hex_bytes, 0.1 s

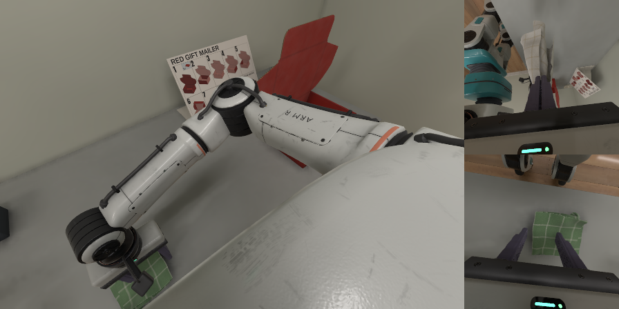R -201 548 89, 0 100 0, -77 0 -64, 68. L -436 212 -37, 55 70 45, -63 0 78, 2. Base. Head -36 50. Camera 581, 0 77 64, 100 0 0

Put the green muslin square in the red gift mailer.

7FB7FC82B80080080078C800800800800800800FF8800800800800800
